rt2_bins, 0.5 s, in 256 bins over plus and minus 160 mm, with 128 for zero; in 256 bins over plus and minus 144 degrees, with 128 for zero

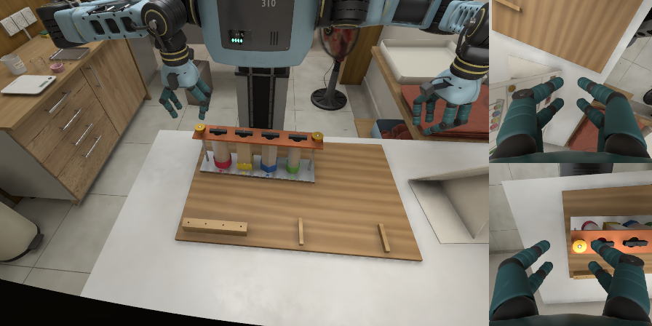R 327 -144 215, 2 2 -100, -1 100 1, 58, tips 19 -37 131, 19 37 131, -19 36 131, -19 -36 131. L 298 449 200, 0 0 -100, -91 -42 0, 19, tips 19 18 131, 19 -18 131, -19 -18 131, -19 18 131. Base. Camera 816 97 608, -63 -14 -76, -16 99 -4

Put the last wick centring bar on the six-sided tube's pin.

0 136 35 128 128 128 128 123 128 128 128 128 128 128 128 128 128 128 128 128 128 128 128 128 128 128 212 128 128 128 128 128 128 128 128 128 128 128 128 128 128 128
